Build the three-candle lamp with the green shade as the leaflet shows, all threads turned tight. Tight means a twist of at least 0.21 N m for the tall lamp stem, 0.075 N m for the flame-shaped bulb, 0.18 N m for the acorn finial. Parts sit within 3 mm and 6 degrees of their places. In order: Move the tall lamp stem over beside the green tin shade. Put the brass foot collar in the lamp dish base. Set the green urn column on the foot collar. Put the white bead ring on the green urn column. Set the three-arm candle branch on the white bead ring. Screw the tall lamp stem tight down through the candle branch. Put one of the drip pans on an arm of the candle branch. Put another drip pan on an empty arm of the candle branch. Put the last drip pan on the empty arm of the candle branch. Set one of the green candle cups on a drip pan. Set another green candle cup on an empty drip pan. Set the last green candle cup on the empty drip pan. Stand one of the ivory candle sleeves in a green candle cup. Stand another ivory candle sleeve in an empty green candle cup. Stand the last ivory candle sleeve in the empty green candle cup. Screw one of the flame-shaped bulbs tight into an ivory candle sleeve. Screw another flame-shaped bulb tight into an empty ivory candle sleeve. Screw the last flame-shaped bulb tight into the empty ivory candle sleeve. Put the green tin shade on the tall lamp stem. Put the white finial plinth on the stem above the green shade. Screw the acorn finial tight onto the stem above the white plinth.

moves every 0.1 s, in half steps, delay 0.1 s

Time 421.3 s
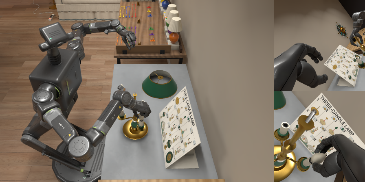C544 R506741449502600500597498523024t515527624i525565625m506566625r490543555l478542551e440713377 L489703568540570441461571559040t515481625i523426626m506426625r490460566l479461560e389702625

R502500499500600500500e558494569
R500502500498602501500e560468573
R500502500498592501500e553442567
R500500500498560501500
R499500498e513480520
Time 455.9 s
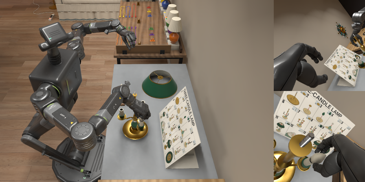C544 R506743448501600500599499486023t514527624i524565625m506566625r490540559l479540554e445695380 L489703568540570441461571558040t515481625i523426626m506426625r490460566l479461560e389702625

R499498498500528500500i498493498l500501498
R499500498500518500500t505515496r499501498
Ri499493498l500501499
Rr500501499
Rr500502499
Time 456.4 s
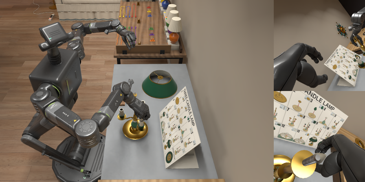C544 R506743449501600500595499469024t513527624i524566625m506566625r490542557l478541551e448695384 L489703568540570441461571558040t515481625i523426626m506426625r490460566l479461560e389702625

Rt506515496
Rt503508498i499496499m500496498r499500500
R499498498500498500500t499500500i499500500m500499500r500499500
R499498498500490500500t500499500i500501500m500501500
R501498497498480501500t500499500i500502500m500502500
R501498497499466503500t500498500i500502500m500502500
R499498498501450502500t500498500i500503500m500503500e472496467
